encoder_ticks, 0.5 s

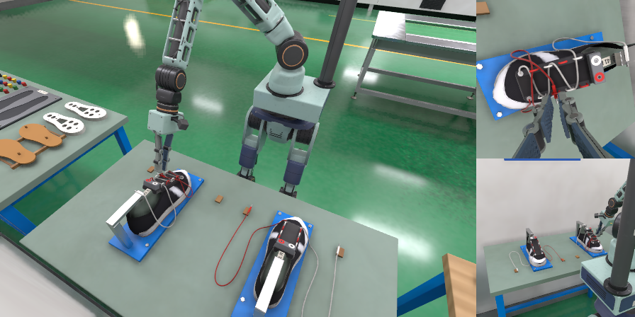R joints 66 42 39 115 -44 12 -87, 520 -250 129, 45 0 -89, 89 -1 45, 12. Torso joints 431. Base. Camera 892 206 698, -64 -30 -71, -44 90 2
2802,2525,2496,3352,1545,2184,1059,12,431,0,0,2048

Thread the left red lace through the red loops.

2796,2566,2481,3313,1534,2186,1046,12,431,0,0,2048
